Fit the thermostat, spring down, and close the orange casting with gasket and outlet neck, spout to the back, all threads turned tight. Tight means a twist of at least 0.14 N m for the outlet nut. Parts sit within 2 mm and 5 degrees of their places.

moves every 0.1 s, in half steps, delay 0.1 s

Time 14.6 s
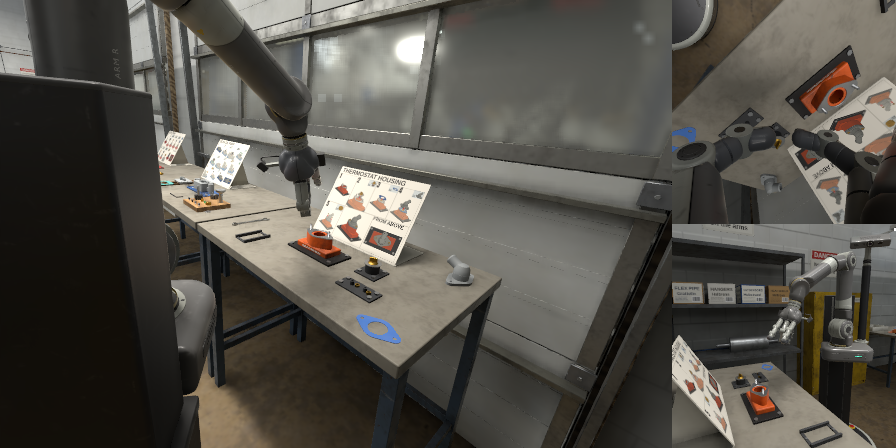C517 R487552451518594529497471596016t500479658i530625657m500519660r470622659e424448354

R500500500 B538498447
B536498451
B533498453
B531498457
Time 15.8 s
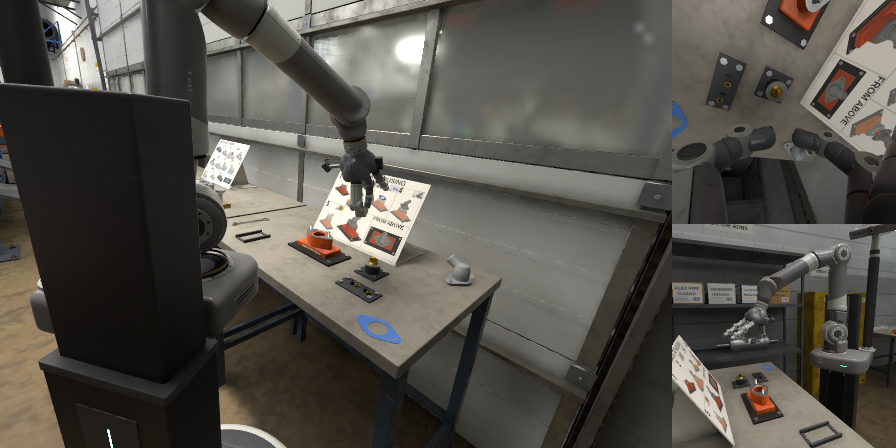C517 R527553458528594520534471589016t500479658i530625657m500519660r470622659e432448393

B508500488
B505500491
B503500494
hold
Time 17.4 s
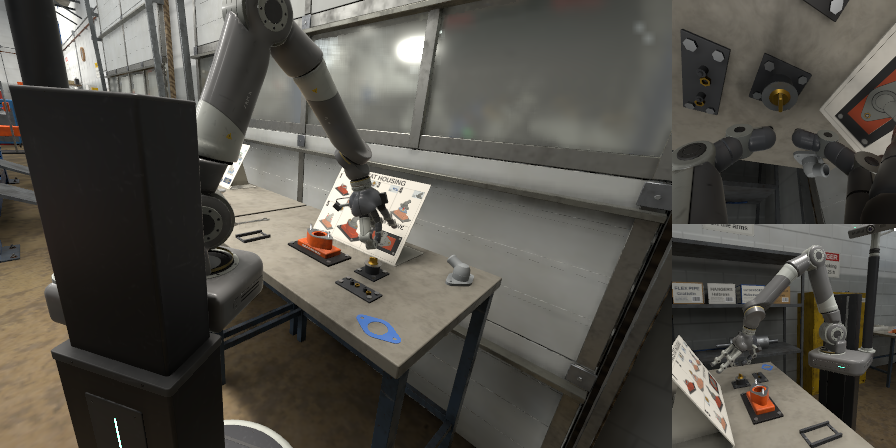C517 R537582463535594495539491592016t500479658i530625657m500519660r470622659e460452412

R499516498
hold
hold
hold
R500514500500494500500
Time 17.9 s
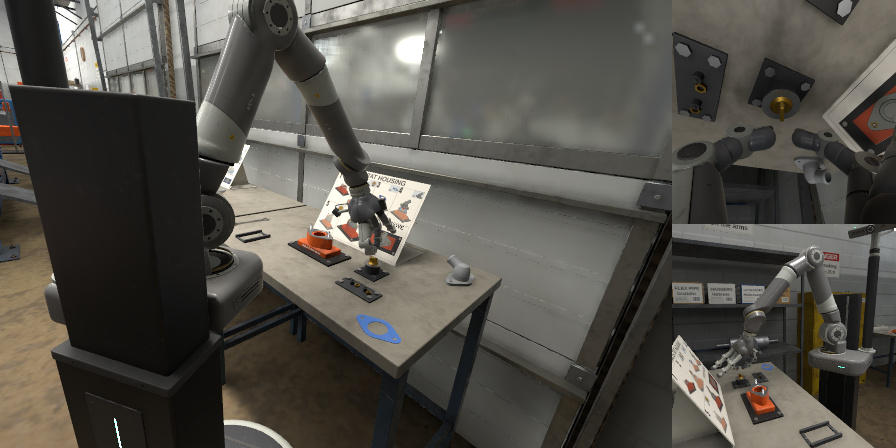C517 R537585463535594495539490592016t500479658i530625657m500519660r470622659e462453414

R500528500500488500500
R502534499500490500500
R500530500500494500500
R500522500
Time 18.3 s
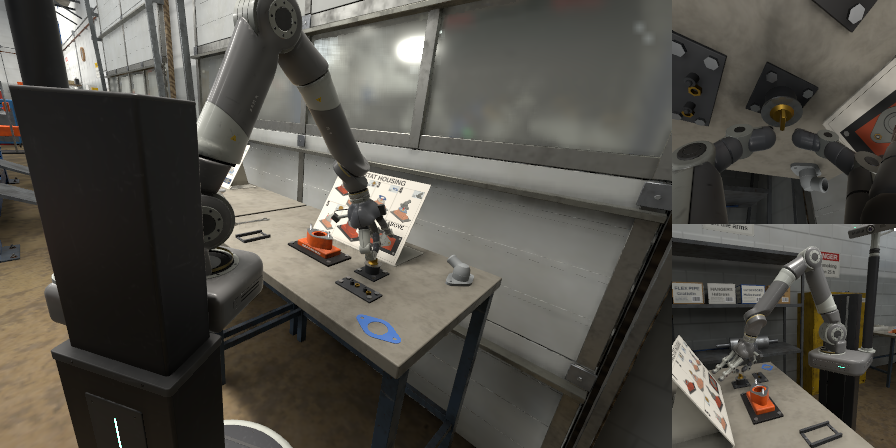C517 R538590463535594497533491594016t500479658i530625657m500519660r470622659e465454415

R500514500
R500508500
hold
hold
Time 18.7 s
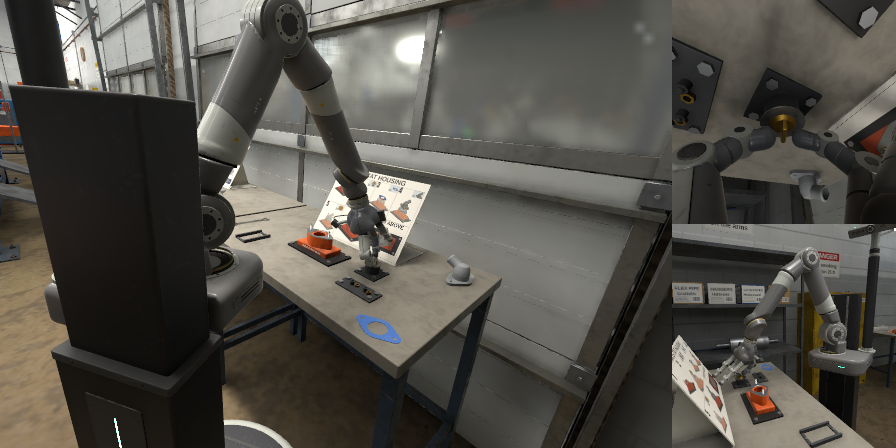C517 R538593463535594497532491594016t500479658i530625657m500519660r470622659e467456417

hold
Rt500505500m500495500r500502498
hold
Rt500505500m500495500
Rt500504500m500495500r500503497
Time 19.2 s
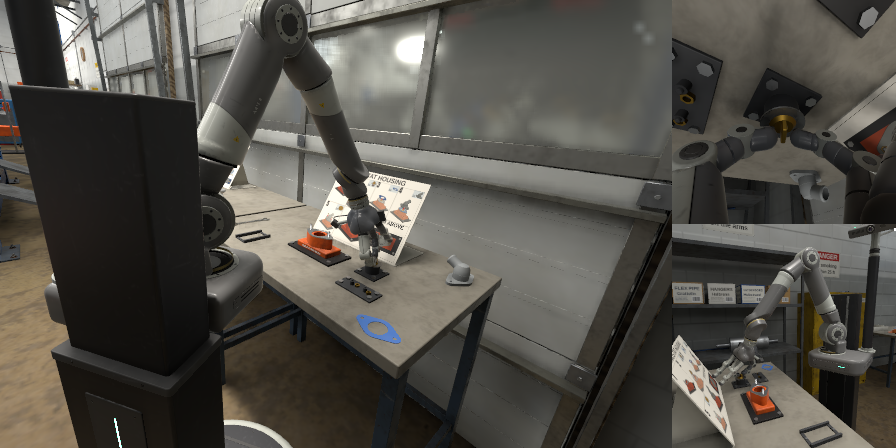C517 R538593463535594497532491594011t500482658i530625657m500516660r470621660e467456417

Rt500504500m500495500
Rt500504500m500495500
Rt500499499m500499499
Rt500501498i500498501m500496497r500503497
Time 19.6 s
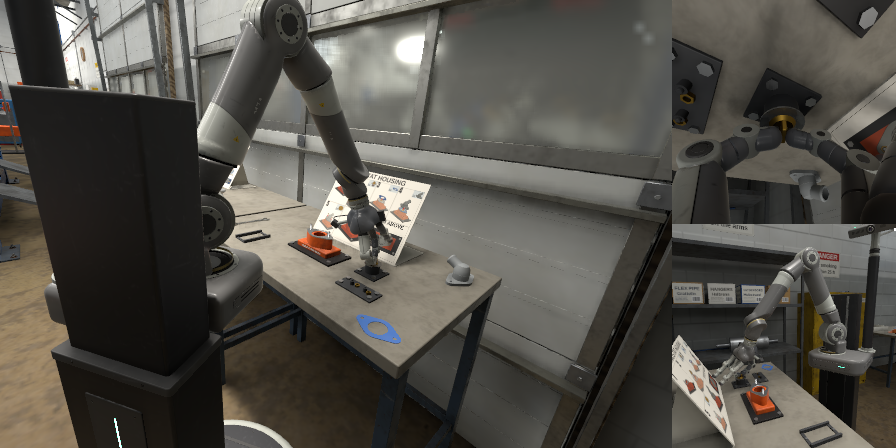C517 R538593463535594497532491594002t500486659i530625657m500512661r470621661e467456417

Rt500503497i500495505m500493495r500499501
Rt500505497i500493506m500491495r500495504
Rt500505497i500492506r500493506
Rt500506497i500492506r500492506
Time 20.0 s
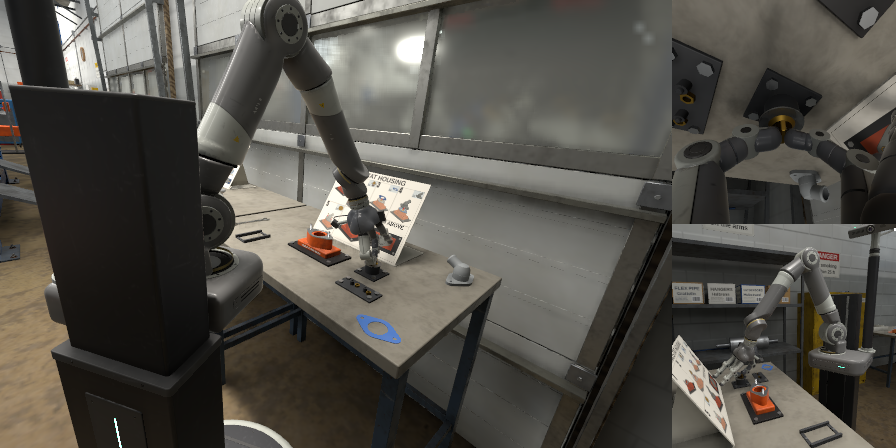C517 R538593463535594497532491594001t500485657i530619662m500510659r470617663e467456417

Ri500492506r500493505
Ri500492505r500495503
Ri500492505m500492496
R500488500i500492505r500501499
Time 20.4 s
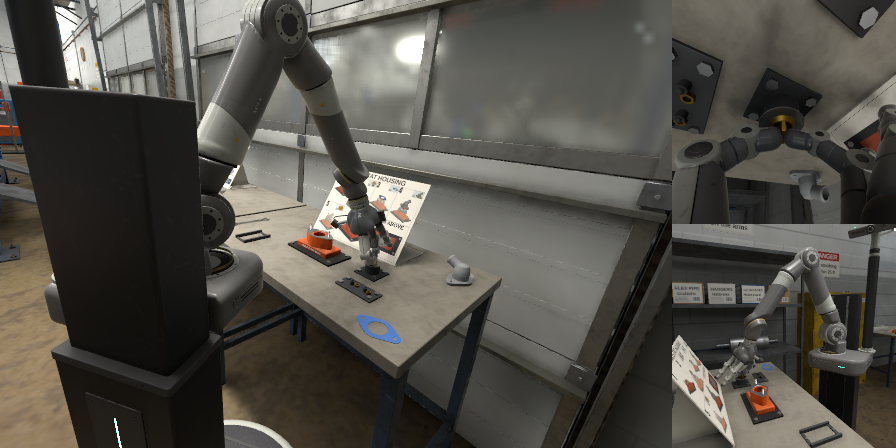C517 R538593463535594497532491594001t500486657i530609669m500510659r470606672e467456417

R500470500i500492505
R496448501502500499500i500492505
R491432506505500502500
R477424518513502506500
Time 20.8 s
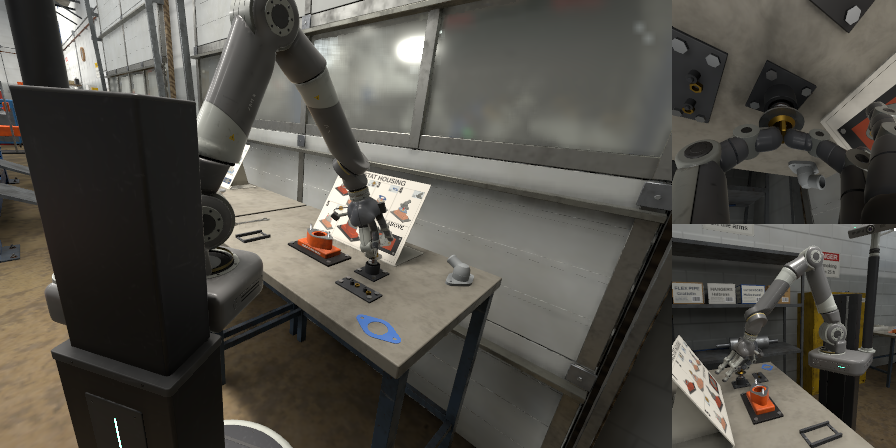C517 R537585463535594498532489594001t500486657i530600674m500510659r470603673e463454414

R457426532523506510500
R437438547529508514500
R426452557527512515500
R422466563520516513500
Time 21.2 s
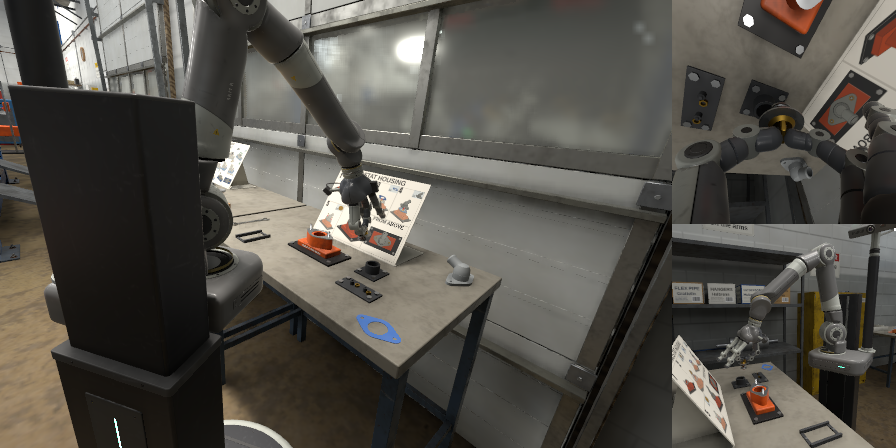C517 R526570472529595513538476589001t500486657i530598675m500510659r470603673e450449406

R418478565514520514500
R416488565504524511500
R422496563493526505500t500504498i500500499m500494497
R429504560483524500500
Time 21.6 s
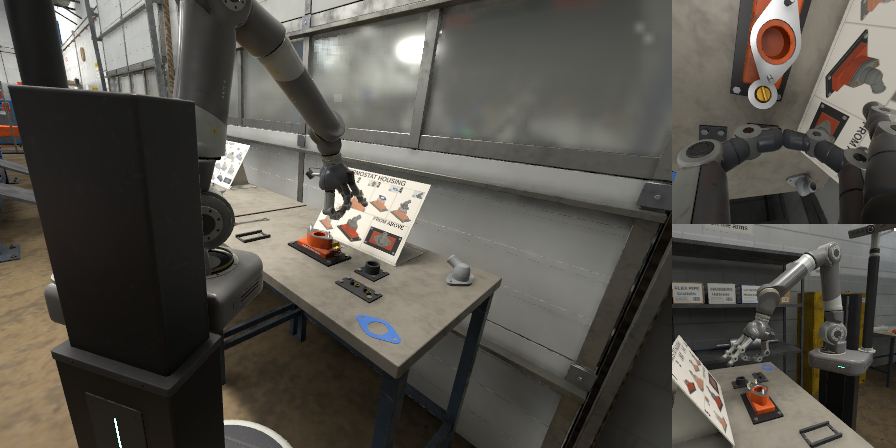C517 R508566486524596515554473580000t500488656i530598675m500507658r470603673e443448405

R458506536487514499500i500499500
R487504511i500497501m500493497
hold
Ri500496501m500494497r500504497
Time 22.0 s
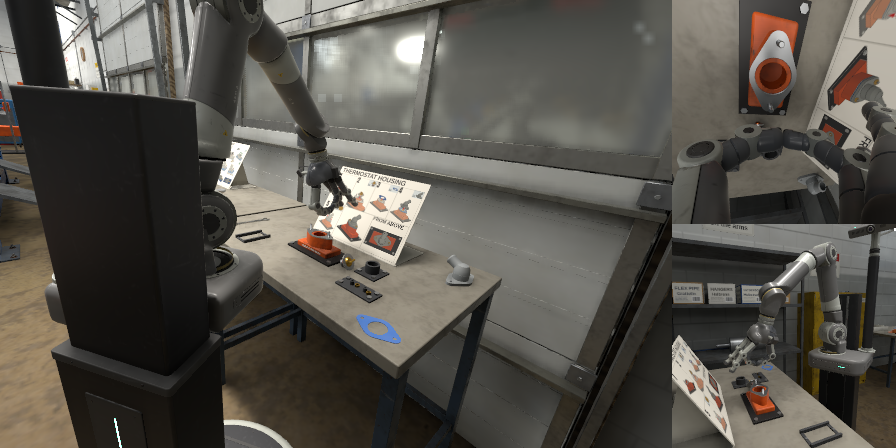C517 R501567492526596506561479576000t500488656i530596676m500507658r470603673e447450411

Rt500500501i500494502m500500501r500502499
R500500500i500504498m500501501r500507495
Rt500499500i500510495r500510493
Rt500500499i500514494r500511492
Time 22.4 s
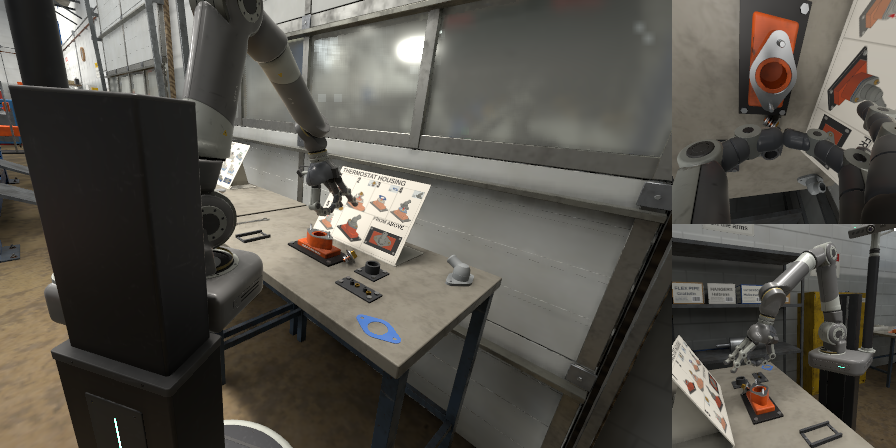C517 R501567492526596506561479577000t500487658i530594676m500508659r470604673e447449410

Ri500511494m500499499r500511493
R504500499500504500500i500508496r500506496
R511500496502514499500t500497500i500509494m500504500r500505496
R517502495504524499500t500492501i500513491m500510501r500508494
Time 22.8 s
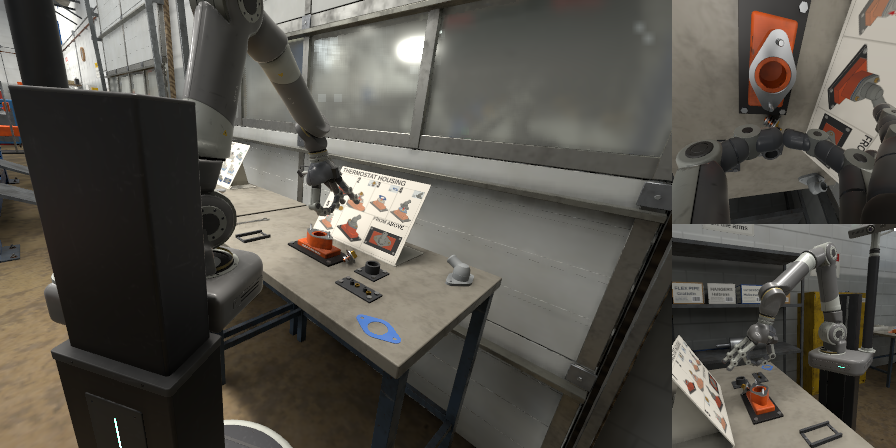C517 R502567492526596506563478575000t500487657i530608669m500508659r470612667e447450410

R519504495504536499500t500489502i500514489m500513501r500509493
R519506495506548498500t500491501i500511491r500510492
R517506495505556496500t500495500i500507494r500506494
R517506495505560496500r500505496
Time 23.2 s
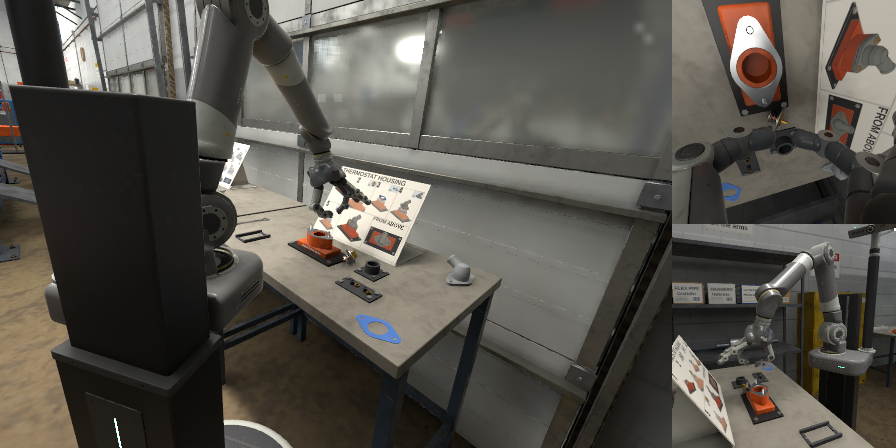C517 R506568490528596501582475551019t500477658i530622659m500520660r470621660e449450412

R517508495505562496500
R517508495505564496500r500505496
R516510496502562495500
R516510496502562495500r500502498
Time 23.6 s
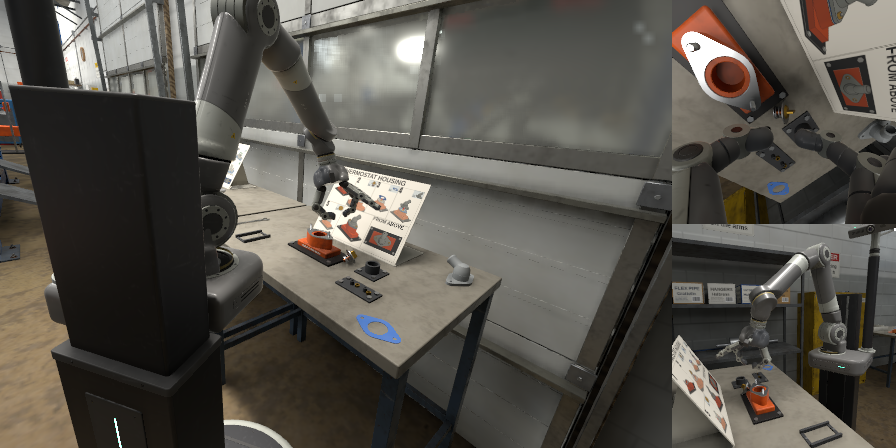C517 R510569489529595490596471506022t500476658i530624657m500521660r470624658e454452418

R518512497500564496500
R518512497500562496500
R516514498499562496500
R516516496499562496500e534522536
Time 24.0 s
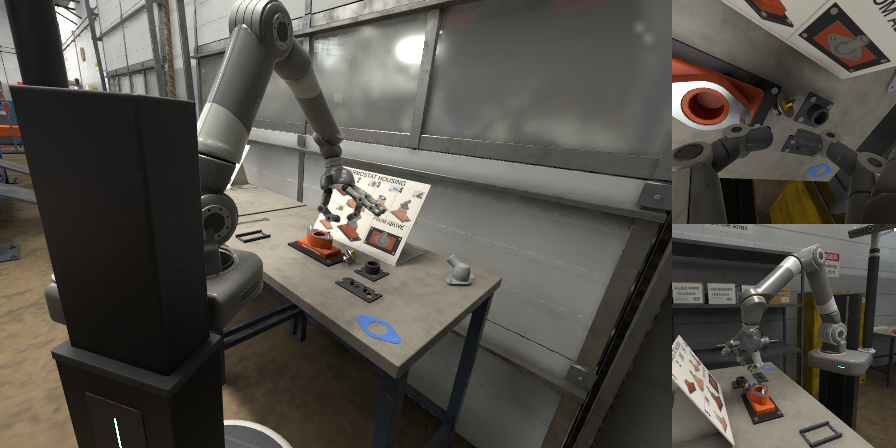C517 R513572488524594478587468461022t500476658i530624657m500521660r470625657e459456426

R517518495496562495500e535526535
R521518494496562495500
R520520496495562498500
R519524495493562498500
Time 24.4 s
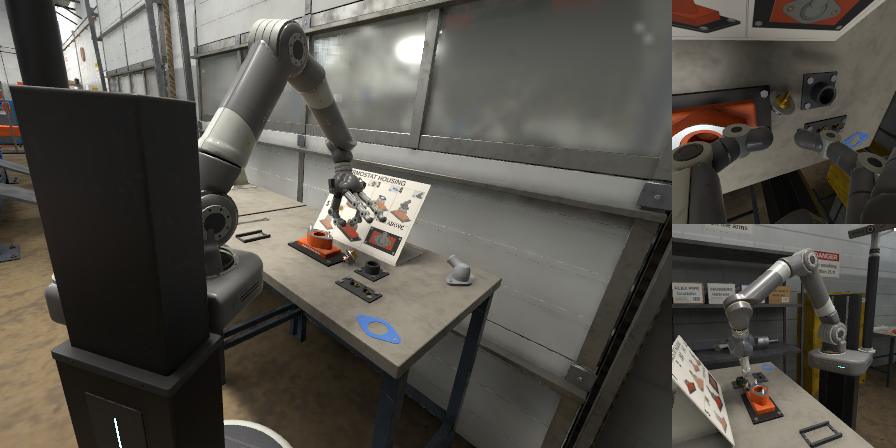C517 R517576486513593466557465426022t500476658i530624657m500521660r470625657e466461434

R522530496491560499500
R522534496491554499500
R521540494491546499500
R519540493492534501500
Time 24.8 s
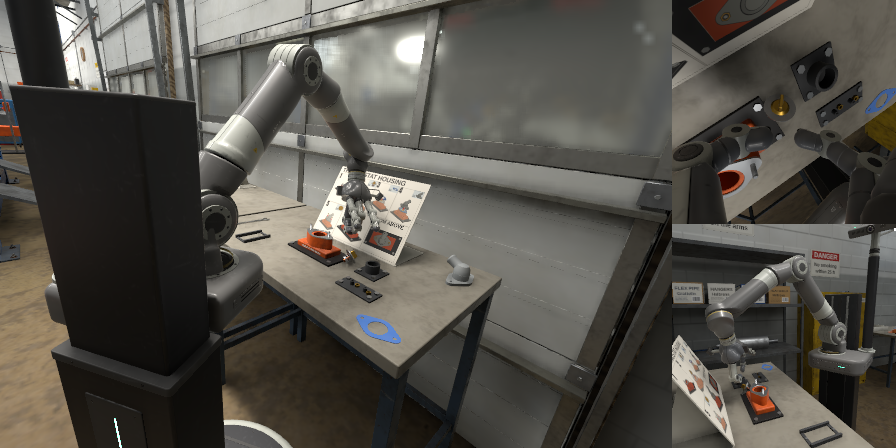C517 R521582485497590457520459411022t500476658i530624657m500521660r470625657e474469443

R516534496496518501500
R509524496500508500500
R503510497
R502502499500500500500
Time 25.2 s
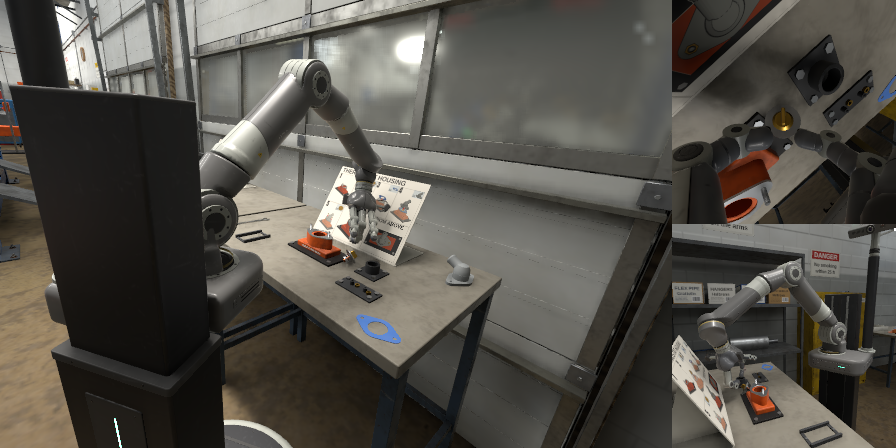C517 R524589484490589456508456410022t500476658i530624657m500521660r470625657e480476447

hold
R500500500
R499504498500496500500
R499516492502488499500e503496492
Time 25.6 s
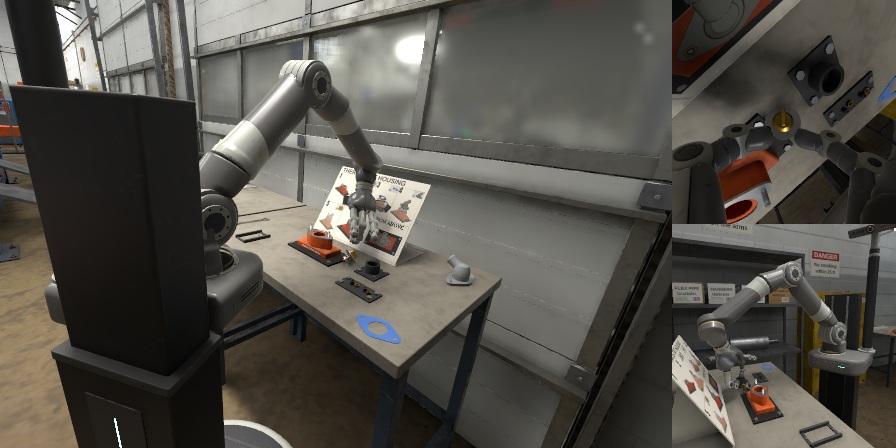C517 R524589484490589456509456410022t500476658i530624657m500521660r470625657e480476447

R499528487502484499500
R499534481502488499500
R497536482
R497528488
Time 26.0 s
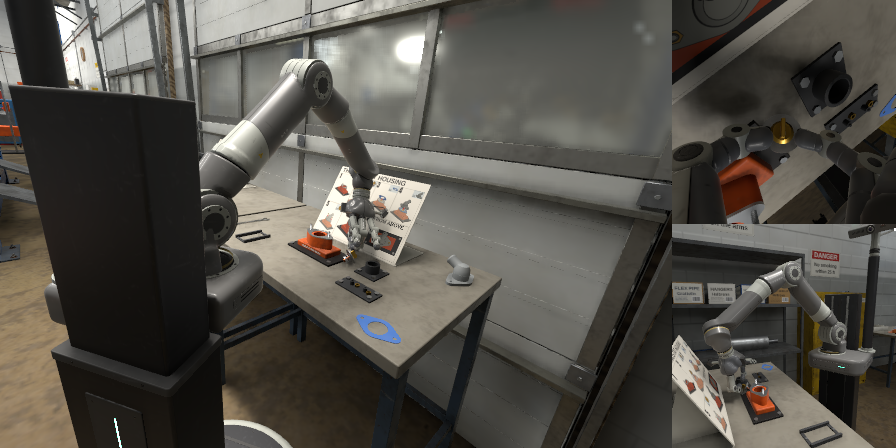C517 R524595481495590456517457411022t500476658i530624657m500521660r470625657e481476446

R499518492
hold
R499502498
hold
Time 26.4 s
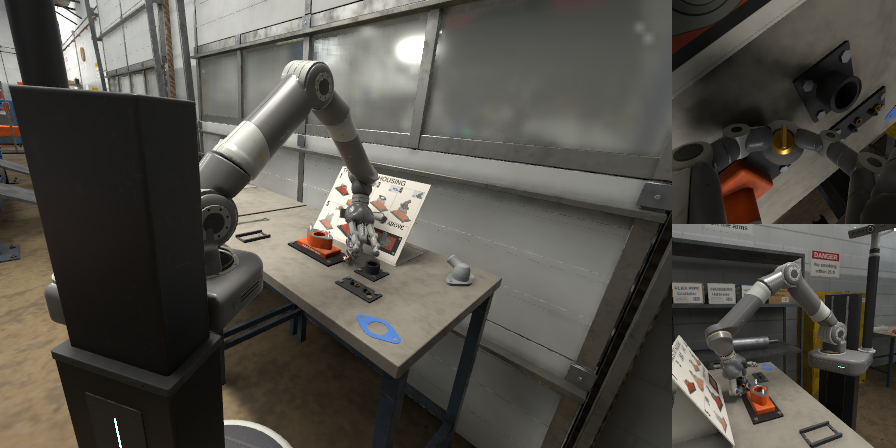C517 R524599479495590456517457411022t500476658i530624657m500521660r470625657e481476447

hold
hold
Rt500505500m500495500
hold
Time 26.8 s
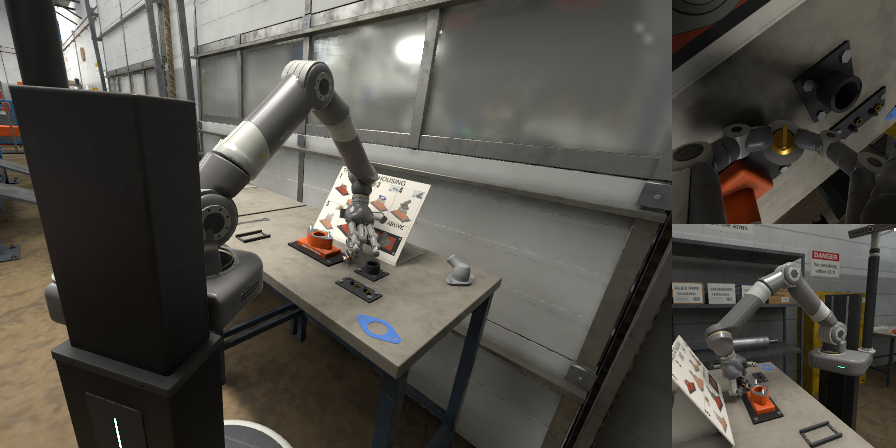C517 R524599479495590456517457411022t500476658i530624657m500521660r470625657e481476447

Rm500495500
Rt500504500m500495500
Rm500495500
Rt500498500m500495500
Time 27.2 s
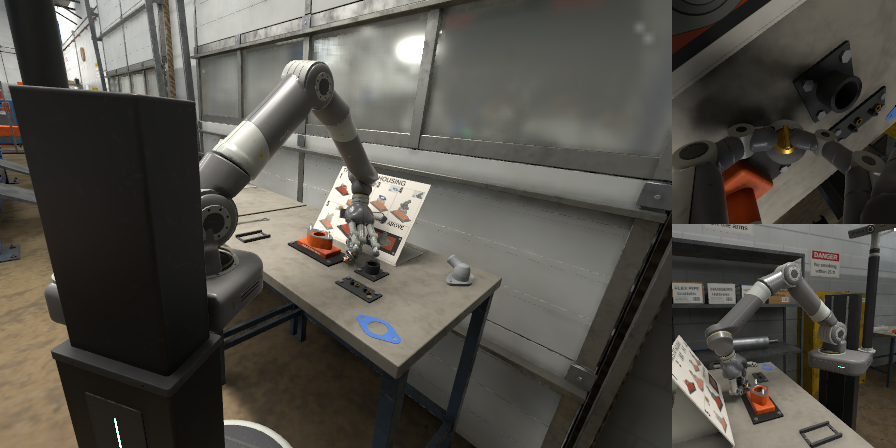C517 R524599479495590456517457411011t500481658i530624657m500516660r470625657e481476447

Rm500495500
Rm500495500
Rm500495500
Rt500503499i500500501m500498499r500499501
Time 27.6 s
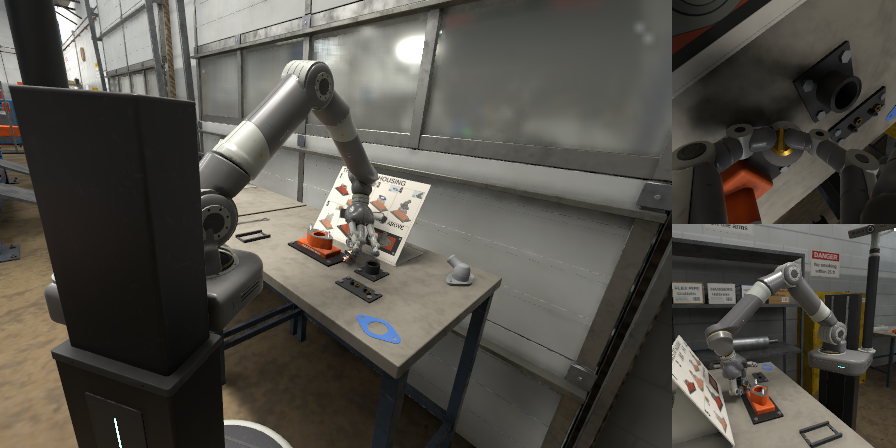C517 R524599479495590456517457411007t500479658i530624657m500510660r470625657e481476447

Rt500506498i500497503m500495497r500495505
Rt500508497i500493506m500492494r500493506
Rt500506498i500493506m500493496r500493506
Rt500504499i500492506m500495498r500490508
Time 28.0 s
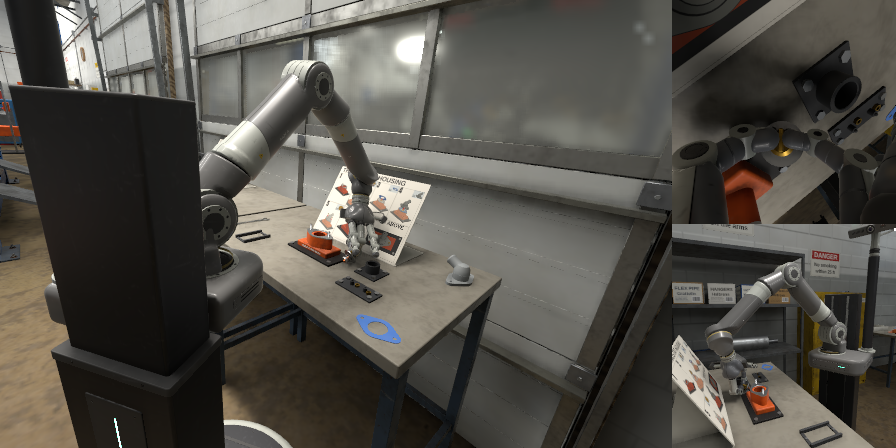C517 R524599479495590456517457411002t500483657i530620661m500508659r470619662e481476447

Rt500502500i500492506m500497499
Ri500492506
Ri500492505r500499500
Ri500492505
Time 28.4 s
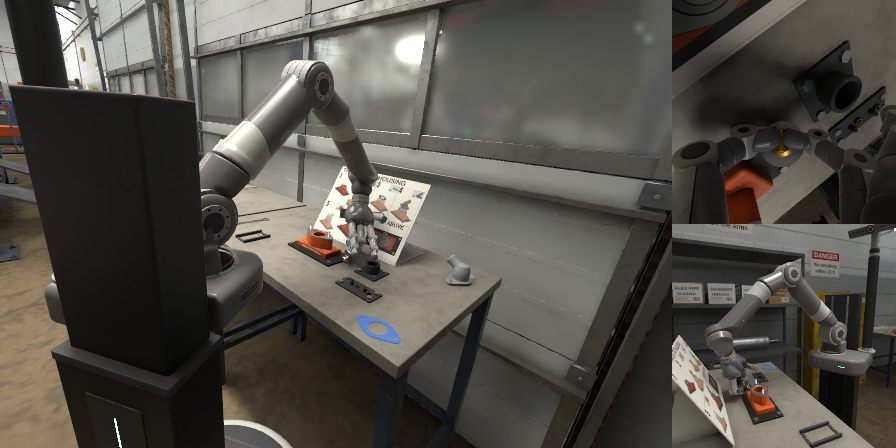C517 R524599479495590456517457411002t500483657i530612667m500509660r470612668e481476447

hold
Ri500495503
hold
hold
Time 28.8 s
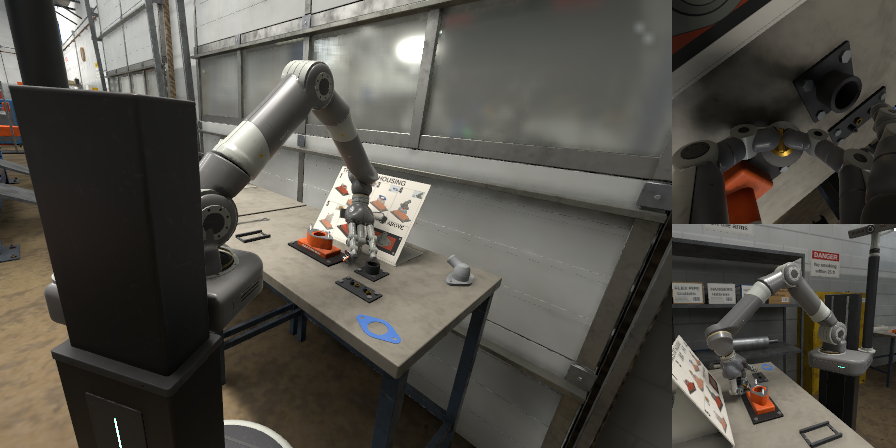C517 R524599479495590456517457411002t500483657i530604672m500509660r470606672e481476447

hold
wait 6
R500480500
R500460500
R500446500t500503499m500495498
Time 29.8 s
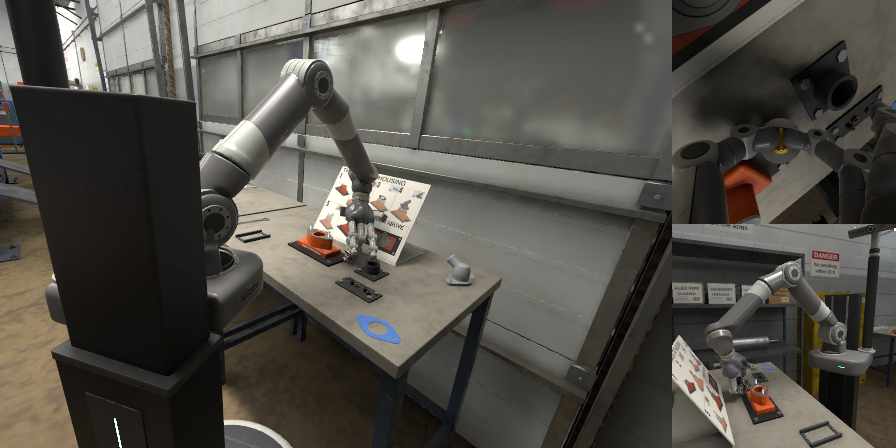C517 R524596480495590456517457411002t500483657i530603672m500509660r470606672e481476446

R500444500
R500452500t500503499i500499500m500497499
R499466498t500503499i500497501m500496498r500505497
R500484500t500504499i500495502m500495498r500504497
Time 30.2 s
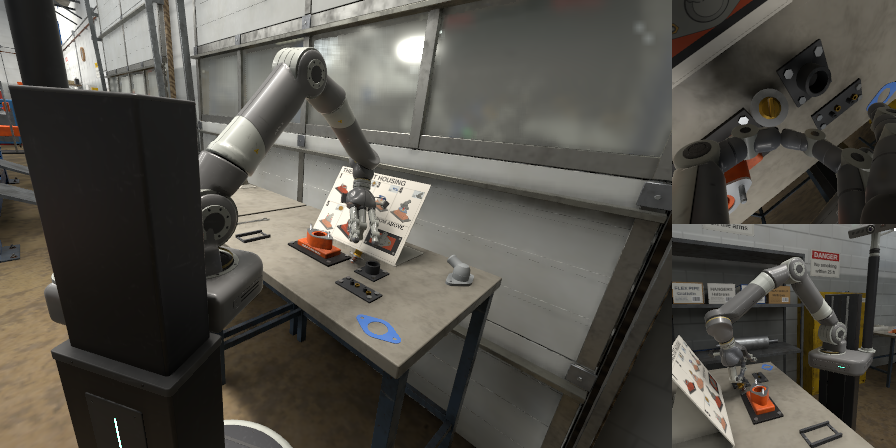C517 R524585479495590456517458411000t500485657i530602673m500505659r470606672e477471443

Rt500504498i500495502m500494497r500503498
Rt500505498i500496502m500494497
Rt500505498m500493496
Rt500503499i500493503m500496499r500499500
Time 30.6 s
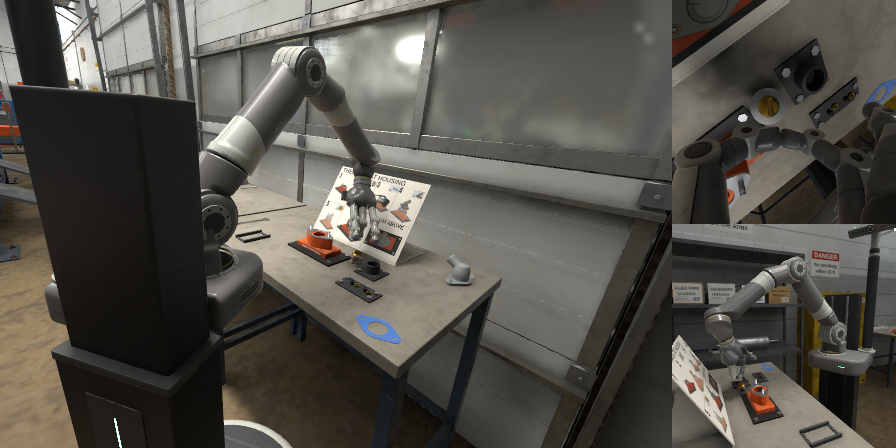C517 R524584480495590456517457411000t500486657i530597675m500505659r470606672e477471442

Rt500501500i500500501m500499500r500503498
Ri500507497m500499500r500507495
Rt500501499i500512494m500500499r500511492
Rt500501499i500510494r500507496
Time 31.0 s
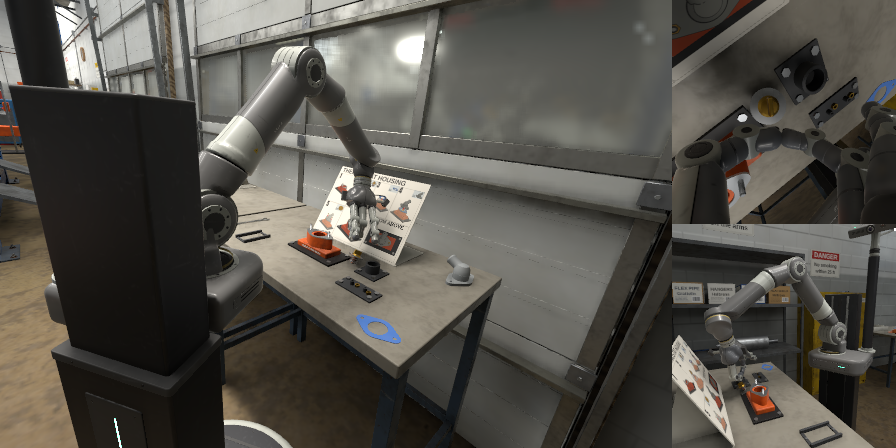C517 R524584480495590456517457411000t500486658i530599675m500506660r470606672e477471443

R503506503510496498500t500499499i500510494m500502499r500504497
R509516505521492498500t500495500i500513491m500508501r500511492
R512524504525490499500t500491501i500514490m500513501
R515530505527490498500t500492501i500513491m500513501r500510492
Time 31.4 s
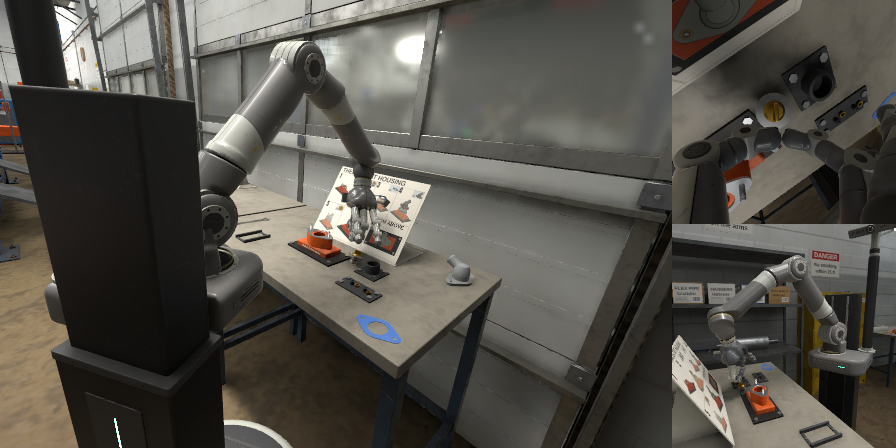C517 R525586480497593465520466408003t500484657i530612666m500510659r470614666e476469440

R510534503518492497500r500506495
R503534492508498499500i500506495m500504500
R500530494t500499500i500502498m500501500r500505496
R502522493502500499500r500504496
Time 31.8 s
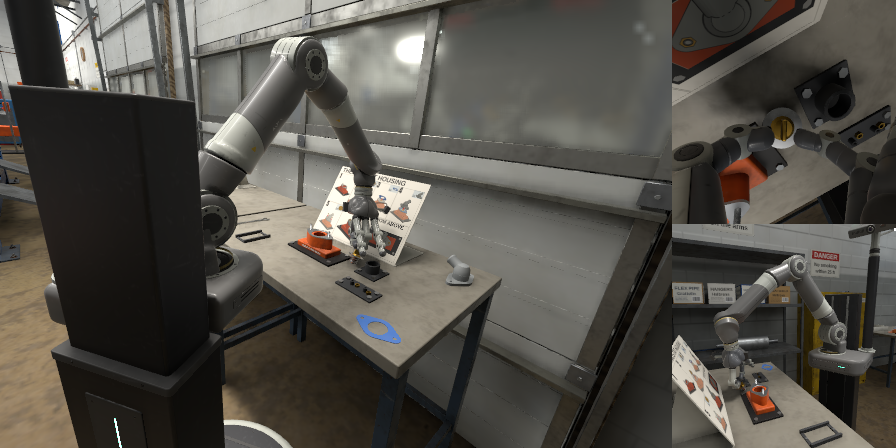C517 R527594480499597475524476406020t500477658i530623658m500521660r470621660e477467436

R500512496i500503497m500499500
Rt500501500i500504496r500503497
Rr500505496
Rr500503497
